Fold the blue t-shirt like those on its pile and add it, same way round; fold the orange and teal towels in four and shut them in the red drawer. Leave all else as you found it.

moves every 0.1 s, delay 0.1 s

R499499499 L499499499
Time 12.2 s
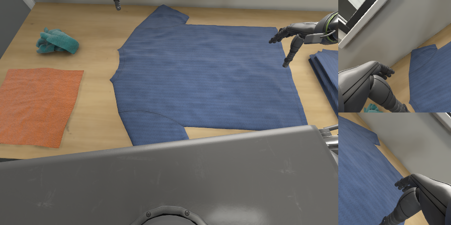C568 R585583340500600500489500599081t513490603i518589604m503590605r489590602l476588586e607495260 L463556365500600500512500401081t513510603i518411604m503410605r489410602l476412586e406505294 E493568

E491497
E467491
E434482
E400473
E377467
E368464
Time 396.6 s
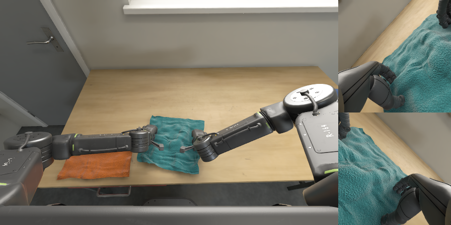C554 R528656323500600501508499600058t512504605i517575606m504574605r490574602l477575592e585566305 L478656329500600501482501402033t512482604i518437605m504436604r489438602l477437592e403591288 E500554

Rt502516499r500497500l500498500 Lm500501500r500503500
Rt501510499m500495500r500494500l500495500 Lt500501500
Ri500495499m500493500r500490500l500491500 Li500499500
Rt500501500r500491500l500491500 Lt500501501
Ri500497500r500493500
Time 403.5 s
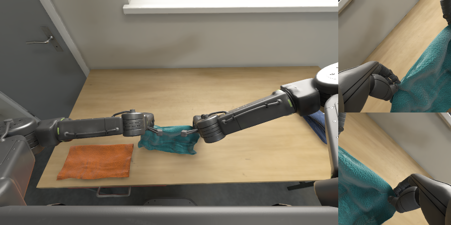C554 R526633327500600495503505600000t518540601i517552606m504545605r490540602l477542592e590549304 L477633330500600495487495401000t512457600i520451606m503453606r489459602l476458592e399581293 E500554

R496471506498497500500e502477498 L496471500498497501500e497470513
R495471506498497500500 L495471501498497500500e497468512
R495471506498497500500 L494471501498496500500e497464512
R495471505498496500500 L494471502498496500500e498464511
R495473505 L495473502m501512494e498468508
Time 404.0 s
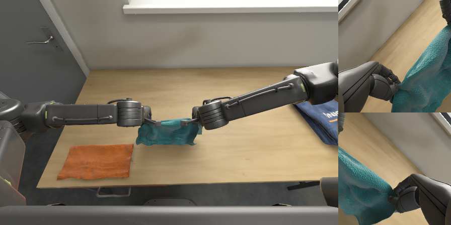C554 R525622330500600492499508600000t518540601i517552606m504545605r490540602l477542592e591540303 L475622331500600493491493401000t512457600i520451606m503453606r489459602l476458592e398568297 E500554

R496478504499497500500 L496477502498497500500e499474506
R497484503 L497484501e498482503
Li497522490
hold
R500498499 Lt506478486
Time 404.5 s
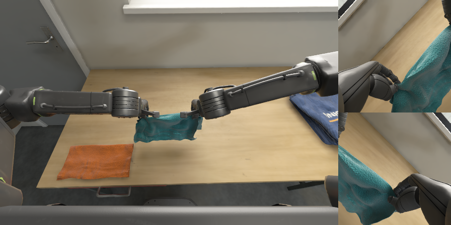C554 R523615331501600491496509600000t518540601i517552606m504545605r490540602l477542592e591534302 L473615332500600491494491401000t511457600i519451606m501453606r489459602l476458592e397559300 E500554

Lr500501500
hold
hold
hold
hold
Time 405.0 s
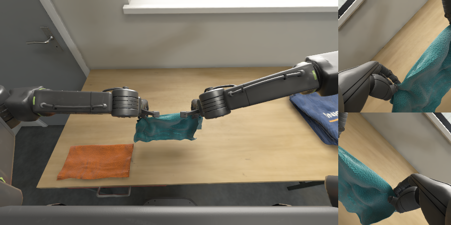C554 R523614331501600491496509600000t518540601i517552606m504545605r490540602l477542592e591534302 L473615332500600491494491401000t511457600i519451606m501453606r489460602l476458592e397558300 E500554

hold
hold
hold
hold
hold
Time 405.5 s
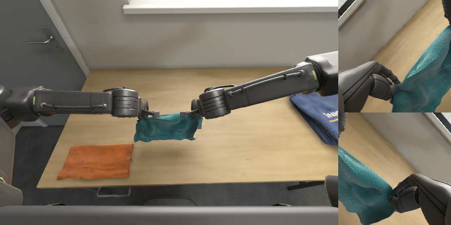C554 R523614331501600491496509600000t518540601i517552606m504545605r490540602l477542592e591534302 L473615332500600491494491401000t511457600i519451606m501453606r489460602l476458592e397558300 E500554

hold
B499501500
B493504500
B484510500
B474517500
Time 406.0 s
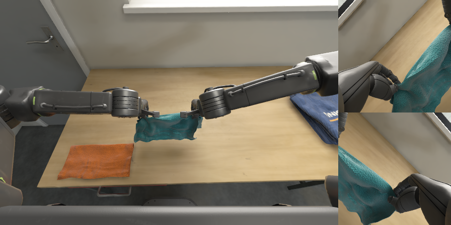C554 R523615331500600491496509599000t518540601i517552606m504545605r490540602l477542592e591534302 L473615331500600490494490401000t511457600i519451606m501453606r489460602l476458592e397558299 E500554

L497497495501500500500 B464523500
B456527500
B450531500
B446533500
L500500500 B444535500
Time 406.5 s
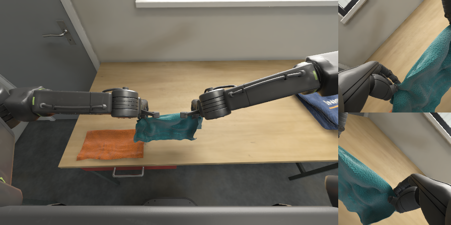C554 R523614331501600491496509600000t518540601i517552606m504545605r490540602l477542592e593534305 L473614331500600491494491401000t511457600i519451606m501453606r489460602l476458592e399558302 E500554

B444535500
B445534500
B449532500
B454529500
B462524500
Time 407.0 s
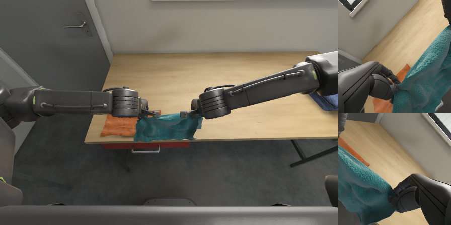C554 R523614332501600491496509600000t518540601i517552606m504545605r490540602l477542592e593534306 L473614332500600491494491401000t511457600i519451606m501453606r489460602l476458592e399558303 E500554

B470518500
B480513500
B490506500
hold
hold
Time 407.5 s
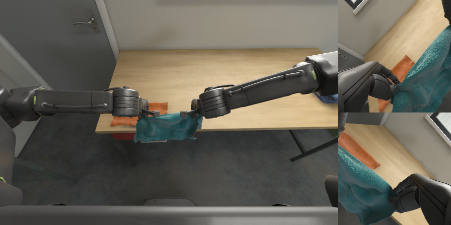C554 R524614332501600491496509600000t518540601i517552606m504545605r490540602l477542592e592534304 L474614333500600491494491401000t511457600i519451606m501453606r489460602l476458592e398558301 E500554

hold
hold
hold
L499499497
hold
